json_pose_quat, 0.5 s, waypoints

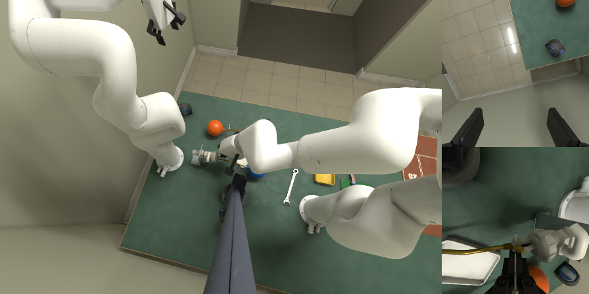R 142 92 87, -5 41 -91, -12 90 41, 2. L 477 463 289, 5 -7 -100, -99 14 -6, 89. Camera -106 20 783, 36 13 -92, 34 -94 0
{"right": {"position": [0.142, 0.092, 0.087], "rotation": [0.013, 0.062, -0.975, -0.211], "gripper": 0.002}, "left": {"position": [0.477, 0.463, 0.289], "rotation": [0.003, 0.654, -0.755, 0.040], "gripper": 0.089}}

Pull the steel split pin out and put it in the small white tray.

{"right": {"position": [0.175, 0.096, 0.088], "rotation": [0.013, 0.061, -0.975, -0.211], "gripper": 0.000}}
